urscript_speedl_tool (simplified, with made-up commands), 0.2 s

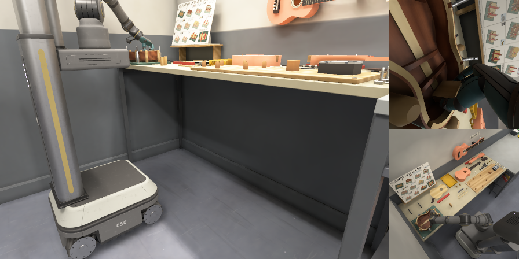R -284 12 1570, 30 88 -37, 79 0 62, 26, tips 13 12 104, 13 64 105, 5 38 54. Base. Camera 877, 0 32 95, 100 1 0

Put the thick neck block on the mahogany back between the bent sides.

speedl(in_tool([0.007, -0.002, 0.010, 0.00, 0.00, 0.00]), a=5)
rq_move(219)
set_thumb([0.000, 0.000, 0.000])
set_index([0.000, 0.000, 0.000])
set_middle([0.000, 0.000, 0.000])
set_base([0.000, 0.000, 0.00])
